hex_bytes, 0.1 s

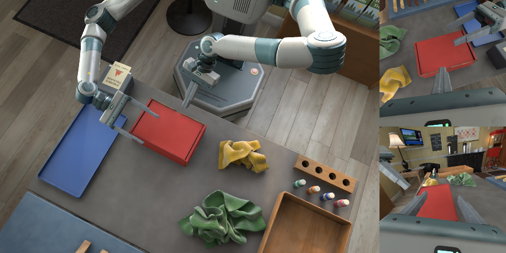R -103 1100 404, 86 25 -44, -50 26 -83, 99. L 36 1076 498, -31 84 -44, -82 -1 57, 0. Base. Camera 1224, 4 93 35, 100 -5 0

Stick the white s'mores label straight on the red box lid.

7FF7837077DC8558E83A08617C87EC77683E8BEFFF800800800
